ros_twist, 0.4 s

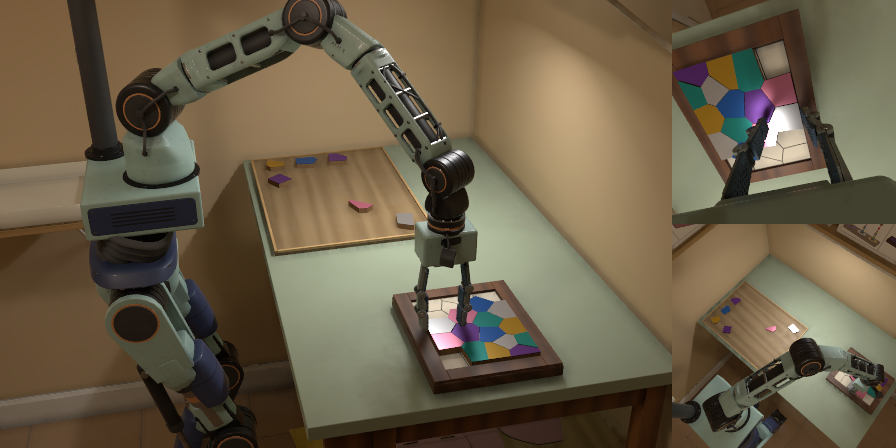R 501 -347 57, 0 0 -100, -100 0 0, 58. Base. Camera 89 -1541 907, 16 87 -47, 98 -20 -3

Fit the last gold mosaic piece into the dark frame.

twist: {linear: {x: -0.005, y: 0.019, z: 0.053}, angular: {x: 0.00, y: 0.00, z: 0.03}}
gripper: {position: 0.058}
cmd_vel: {linear: {x: 0.000, y: 0.000}, angular: {z: 0.000}}
